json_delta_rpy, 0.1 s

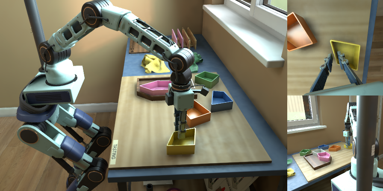R 554 -361 52, 0 0 -100, 22 -98 0, 22. Base. Camera 435 -1119 642, -1 87 -49, 100 -2 -5

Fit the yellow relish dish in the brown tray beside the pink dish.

{"arm": {"position": {"x": -0.1, "y": 0.0, "z": -0.3}, "grip": 0.00}}
